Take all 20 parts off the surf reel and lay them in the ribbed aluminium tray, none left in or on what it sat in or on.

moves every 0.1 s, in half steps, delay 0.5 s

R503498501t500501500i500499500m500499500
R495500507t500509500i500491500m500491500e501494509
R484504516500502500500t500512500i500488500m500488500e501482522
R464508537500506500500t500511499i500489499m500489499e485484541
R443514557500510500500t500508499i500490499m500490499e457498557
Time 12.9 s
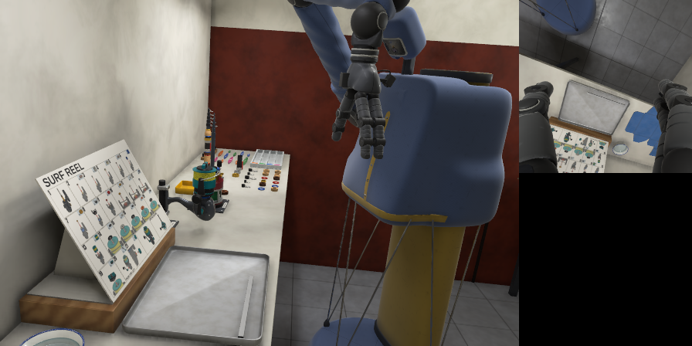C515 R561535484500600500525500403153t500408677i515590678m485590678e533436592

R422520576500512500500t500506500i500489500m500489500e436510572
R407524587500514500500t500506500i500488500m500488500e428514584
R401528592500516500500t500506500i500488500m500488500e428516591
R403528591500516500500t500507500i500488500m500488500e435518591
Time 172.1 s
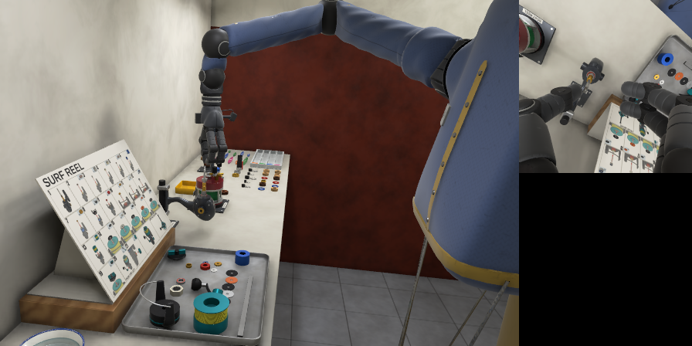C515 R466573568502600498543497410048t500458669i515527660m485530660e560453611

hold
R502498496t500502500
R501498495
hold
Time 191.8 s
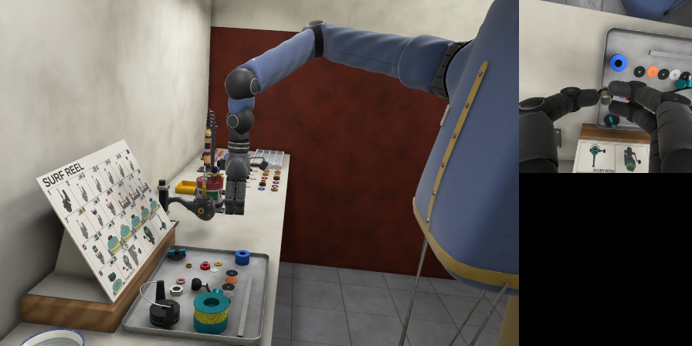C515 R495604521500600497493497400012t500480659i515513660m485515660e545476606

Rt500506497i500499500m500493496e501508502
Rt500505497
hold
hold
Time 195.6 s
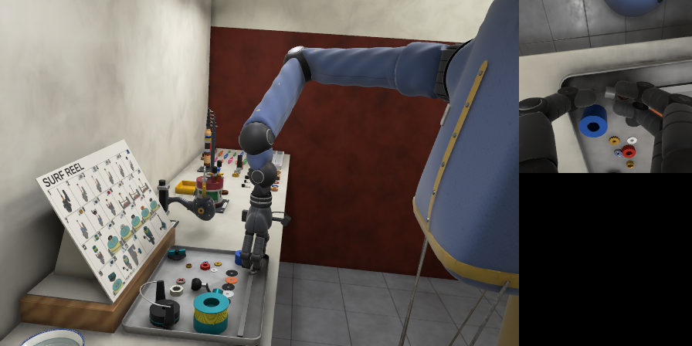C515 R509632512499600498474498403023t500477659i515522660m485522660e539494604

R501482497
R501464497
R499438494
R496420486e506454503
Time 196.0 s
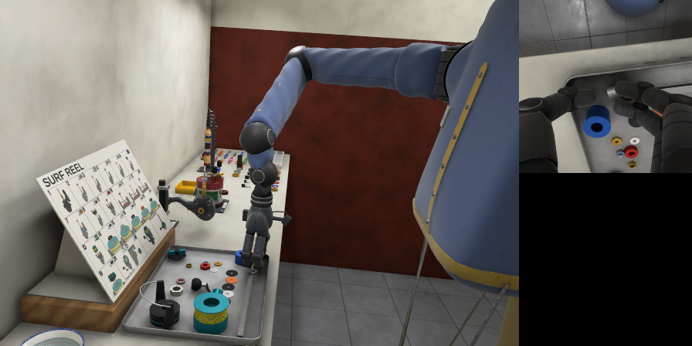C515 R510632512499600498474498403023t500477659i515522660m485522660e539494604

R488410460500494500500e478440478
R480412433502488499500
R468414410503482498500
R464418398502480499500
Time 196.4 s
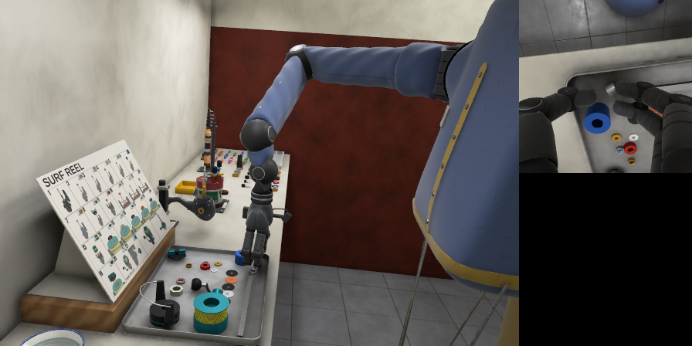C515 R510628512499600498474498403023t500477659i515522660m485522660e540490604

R466420402502482499500e436446422
R472430417502486499500e448450431
R481450439502488499500e464462447
R488468460500492500500
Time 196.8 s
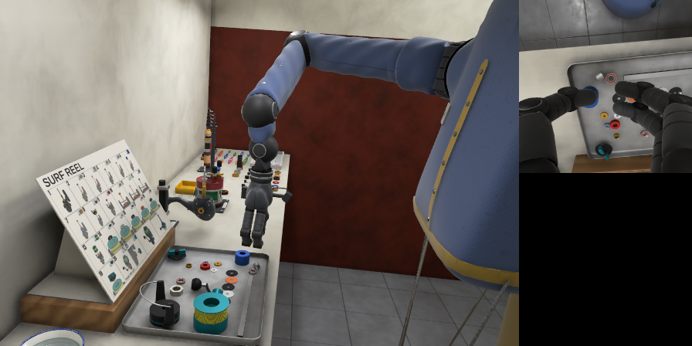C515 R506610503499600499480498402023t500477659i515522660m485522660e531478595

R496486481
hold
hold
hold
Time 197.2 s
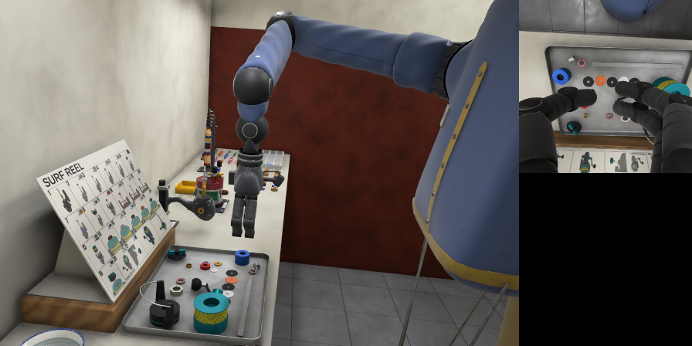C515 R500595484500600500492500400023t500477659i515522660m485522660e519467580

hold
hold
R501498497t500498503i500503503m500503503
Rt500484513i500517513m500517513
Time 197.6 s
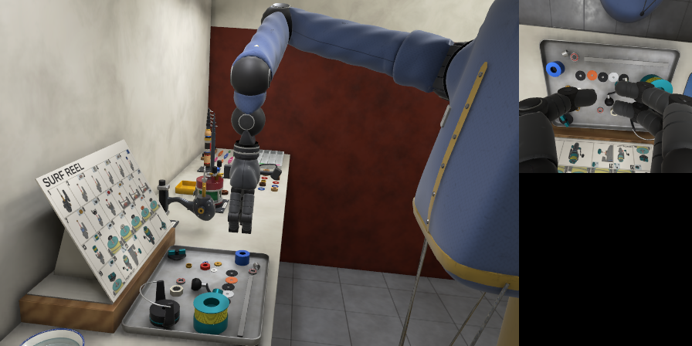C515 R498592481500600500494500400023t500477659i515522660m485522660e518466578

Rt500461520i500542520m500542520
Rt500444515i500555515m500555515
Rt500454505i500549504m500549504
Rt500471498i500528498
Rt500486497i500513497m500513497
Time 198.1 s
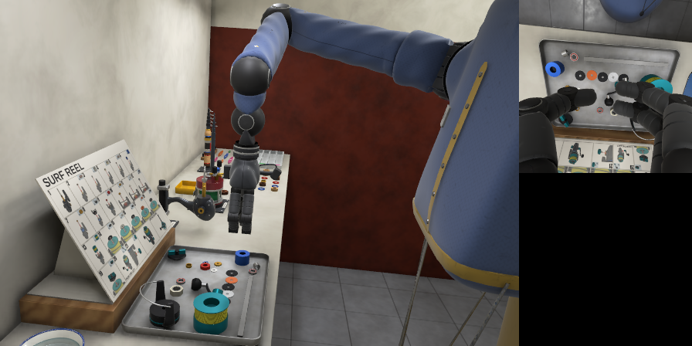C515 R498592481500600500494500400032t500472664i515527665m485527665e518466578

hold
hold
hold
hold
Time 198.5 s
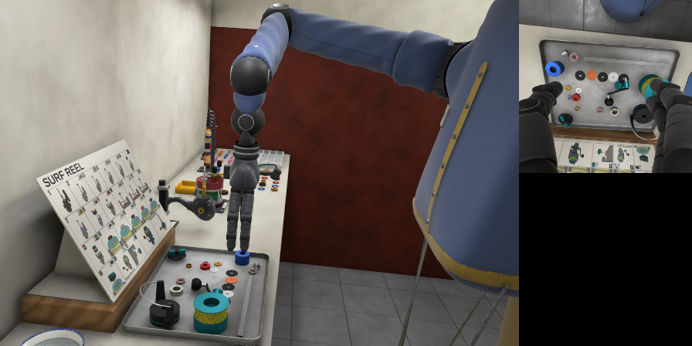C515 R498592481500600500494500400149t500415679i515586679m485586679e518466578

hold
hold
hold
hold
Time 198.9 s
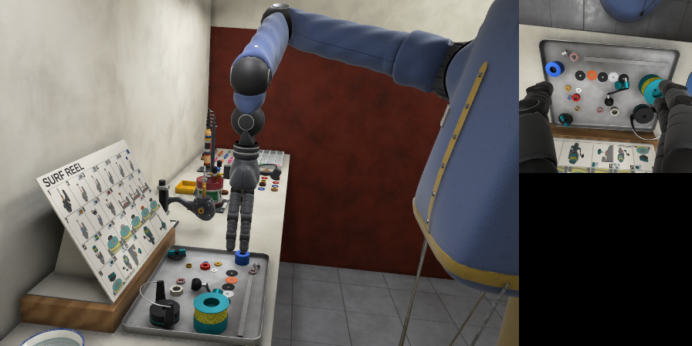C515 R498592481500600500494500400153t500408677i515590678m485590678e518466578

hold
hold
hold
hold
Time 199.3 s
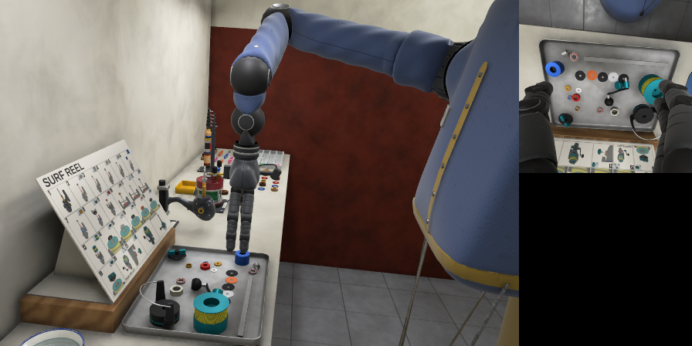C515 R498592481500600500494500400153t500408677i515590678m485590678e518466578

hold
hold
hold
hold
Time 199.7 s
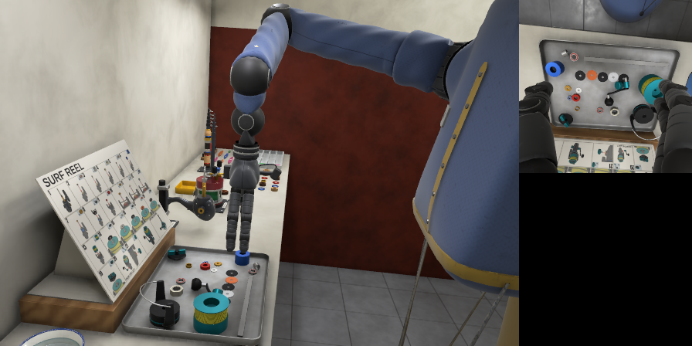C515 R498592481500600500494500400153t500408677i515590678m485590678e518466578

done
